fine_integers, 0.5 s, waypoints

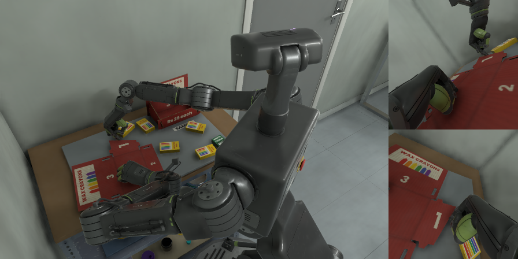R 636 -43 37, -21 0 -98, 69 71 -15, 0, tips 21 44 80, 17 49 125, 6 43 75, -10 41 66, -22 39 59. L 491 87 23, 67 8 -74, -73 -14 -67, 0, tips 21 -44 80, 17 -47 124, 6 -44 74, -10 -40 66, -22 -38 60. Base. Camera -108 555 902, 39 -63 -67, -85 -53 0
63650,-4301,3668,-11256,-27211,1187,0,2112,4392,8027,1697,4911,12493,572,4324,7473,-1031,4057,6614,-2202,3899,5942,49149,8719,2293,-19328,16205,-6713,0,2096,-4423,8035,1729,-4668,12414,601,-4394,7419,-994,-4031,6622,-2202,-3830,5995,0,0,0

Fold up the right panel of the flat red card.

60685,-1435,6668,-11142,-27138,1220,0,2168,4450,8083,1719,4576,12345,570,4324,7465,-1031,4057,6606,-2201,3831,5987,49163,8818,797,-19363,16390,-6425,0,2151,-4505,8117,2091,-3284,11784,600,-4395,7410,-1006,-3956,6689,-2199,-3831,5987,-16,14,3
